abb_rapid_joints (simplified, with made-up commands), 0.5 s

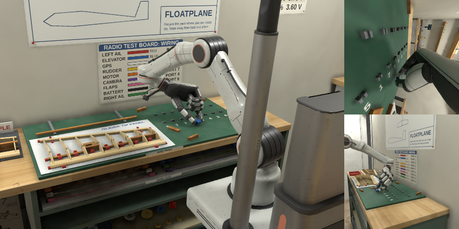R joints -9 41 80 -88 132 26, 531 -66 41, -77 -16 -62, 22 -98 -2, 7, tips 21 46 177, 22 86 179, 9 62 98, -14 58 87, -30 57 79. Torso joints 427. Camera -654 720 669, 80 -45 -40, -47 -88 4
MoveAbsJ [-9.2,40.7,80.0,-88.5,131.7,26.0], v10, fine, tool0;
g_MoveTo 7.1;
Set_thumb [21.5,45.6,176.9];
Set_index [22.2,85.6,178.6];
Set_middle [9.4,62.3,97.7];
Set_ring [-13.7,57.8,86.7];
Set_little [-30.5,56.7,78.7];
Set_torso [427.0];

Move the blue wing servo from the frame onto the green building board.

MoveAbsJ [-8.7,34.4,85.2,-80.9,123.0,37.0], v80, fine, tool0;
g_MoveTo 0.0;
Set_thumb [21.8,51.4,175.4];
Set_index [22.9,80.3,177.0];
Set_middle [9.3,61.6,98.2];
Set_ring [-13.8,58.0,86.3];
Set_little [-30.0,56.7,78.6];
